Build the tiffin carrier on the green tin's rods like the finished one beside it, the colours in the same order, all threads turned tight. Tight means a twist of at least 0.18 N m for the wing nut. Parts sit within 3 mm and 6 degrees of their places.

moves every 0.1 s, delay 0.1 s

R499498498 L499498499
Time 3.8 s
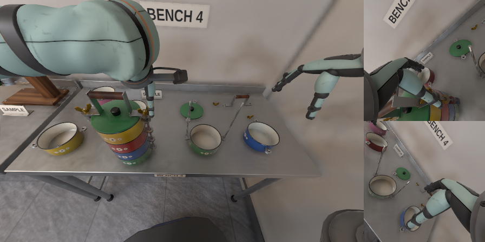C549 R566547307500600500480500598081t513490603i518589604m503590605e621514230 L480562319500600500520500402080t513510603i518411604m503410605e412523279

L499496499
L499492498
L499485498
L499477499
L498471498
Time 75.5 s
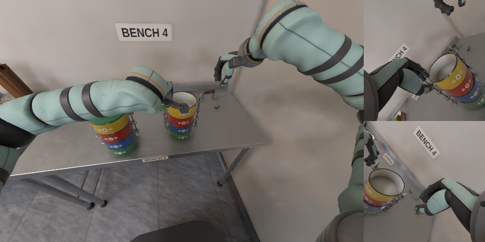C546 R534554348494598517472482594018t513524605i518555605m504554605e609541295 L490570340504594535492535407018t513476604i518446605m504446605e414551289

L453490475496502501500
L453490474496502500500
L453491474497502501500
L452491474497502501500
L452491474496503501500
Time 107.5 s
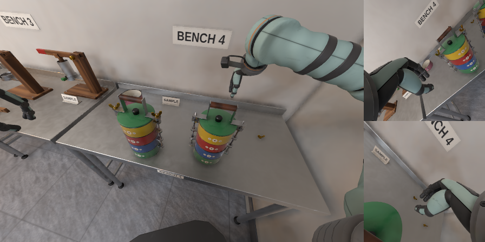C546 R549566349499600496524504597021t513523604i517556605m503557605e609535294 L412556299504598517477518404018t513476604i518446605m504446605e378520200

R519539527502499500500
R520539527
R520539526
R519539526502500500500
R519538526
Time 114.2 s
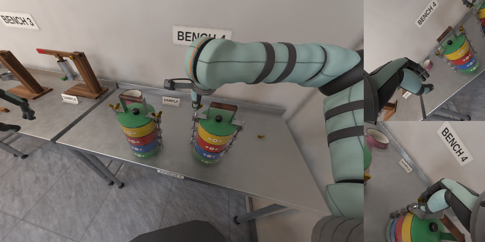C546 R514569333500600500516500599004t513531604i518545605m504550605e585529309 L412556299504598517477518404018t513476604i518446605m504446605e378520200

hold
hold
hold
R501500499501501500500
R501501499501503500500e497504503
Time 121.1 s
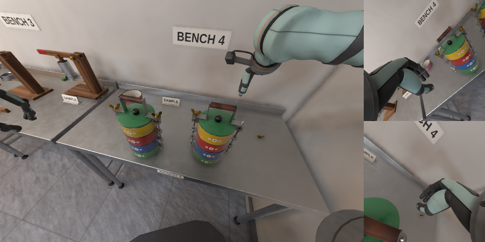C546 R555561341500600501540499592015t513527603i518555605m503555605e610517284 L412556299504598517477518404018t513476604i518446605m504446605e378520200

R539535506500492500500
R538535506500492500500
R538536506500492500500
R538537506500492499500
R537537506501492499500
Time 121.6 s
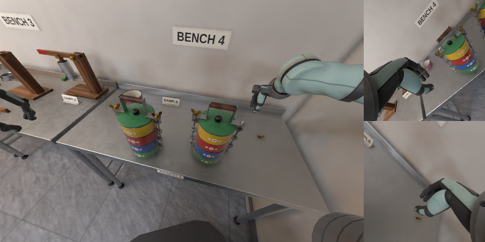C546 R576581345500600500525500597022t512522604i518557605m504556605e623529271 L412556299504598517477518404018t513476604i518446605m504446605e378520200

R536538506501493500500
R536538506500493500500
R536538506500492500500
R535538506500492500500
R535538506501493500500
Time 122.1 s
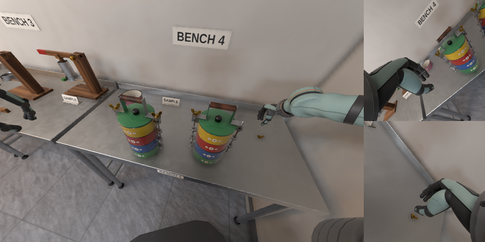C546 R596603349500600500511500599022t512522604i518557605m504556605e626533264 L412556299504598517477518404018t513476604i518446605m504446605e378520201

R531535505501494500500
R524530504500495500500
R517523502500496500500
R510515500
R504507500
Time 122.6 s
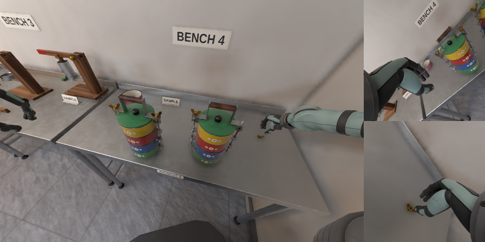C546 R610620352500600500501500600022t512522604i518557605m504556605e626536268 L412556299504598517477518404018t513476604i518446605m504446605e378520200

hold
R500499499
R500498499
hold
R499500499
R499504499500501500500
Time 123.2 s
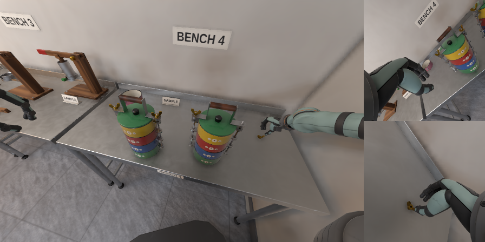C546 R611622352500600500501500600022t512522604i518557605m504556605e626537269 L412556299504598517477518404018t513476604i518446605m504446605e378520201

R499510499500502500500
R499517499500503500500e496504512
R499519499500503500500t500506500i500496500m500495500e495504514
R499517499
R499512499m500495500
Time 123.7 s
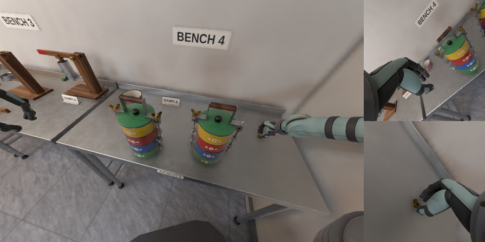C546 R610630352500600500505500600018t512524605i518555605m504554605e624539273 L412556299504598517477518404018t513476604i518446605m504446605e378520201

R500507499t500505500i500496500m500495500
R500503499t500504500i500496500m500495500
Rt500505500i500496500m500495500
Rt500499500i500496500m500501500
Ri500496500m500501499
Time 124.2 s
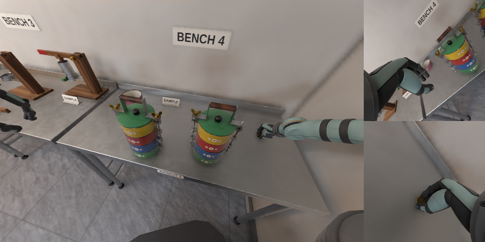C545 R610633352500600500505500600008t513529605i518550605m503549606e624540276 L412556299504598517477518404018t513476604i518446605m504446605e378520201

Ri500495500
Rt501505499i500499499m500497499
Rt501510497i500498498m500495499
Rt502514496i499495497m500494498
Rt501513496
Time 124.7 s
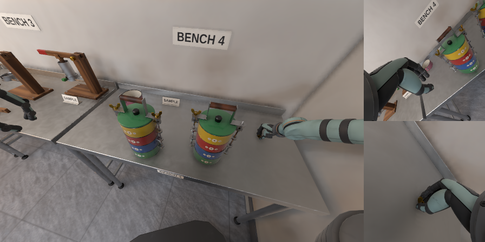C545 R610633352500600500505500600007t512529605i518547605m503550605e624540276 L412556299504598517477518404018t513476604i518446605m504446605e378520201

R500497500t501511497
R500493500
R500486499t500510497
R499479498
R495472496501499500500
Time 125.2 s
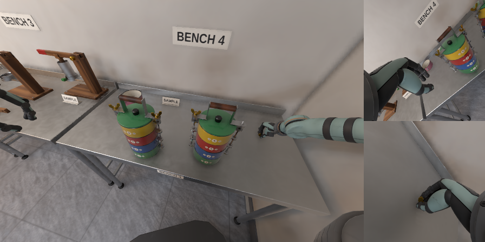C546 R610630352500600500505500600005t513531605i517547604m503549605e624539274 L412556299504598517477518404018t513476604i518446605m504446605e378520200

R489467493500498500500
R482464490500497500500
R475464487500495500500
R471464485500494500500
R468464483500494500500
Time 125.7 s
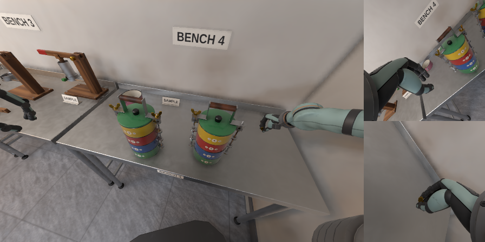C546 R603614348500600501500499600005t513531605i517547604m503549605e627535264 L412556299504598517477518404018t513476604i518446605m504446605e378520201

R466464482500494501500
R466464482499494501500t499510497m501494498
R466464482499494500500
R466464482500494500500
R466464482500494501500t499511496i500496499
